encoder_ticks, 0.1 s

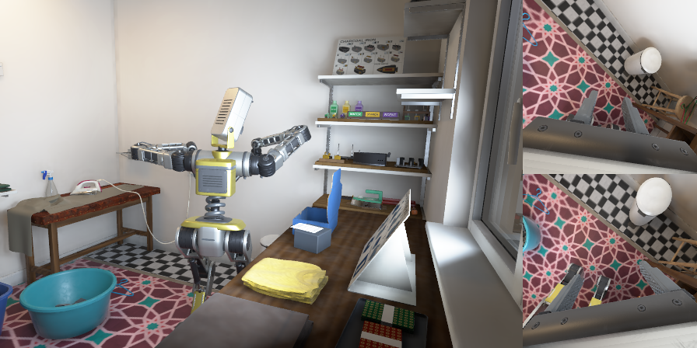R joints 129 36 -118 118 -71 65 37, 398 -100 175, 17 12 -98, 58 -81 0, 102. L joints 104 73 -94 136 -98 76 -98, 385 227 153, 40 -14 -91, 26 -93 26, 44. Torso joints 300. Base. Camera -1568 -428 507, 98 14 -16, 14 -99 3
3520,2461,711,3389,1245,2786,2472,102,3237,2882,979,3591,939,2911,938,44,300,0,0,2048

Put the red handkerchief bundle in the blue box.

3521,2461,711,3390,1244,2786,2473,102,3237,2883,980,3592,938,2911,938,44,300,-57,0,2048
